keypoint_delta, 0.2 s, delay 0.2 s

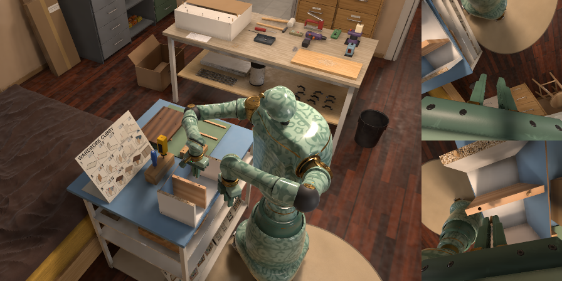R -70 1336 1170, -2 100 0, -86 -1 51, 6. L 70 1209 916, -2 100 -2, 42 -1 -91, 22. Base. Camera 1562, 0 69 72, 100 0 0

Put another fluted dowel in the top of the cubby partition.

R513508476497499502507500495 L500500500500500501500500501 B500500500
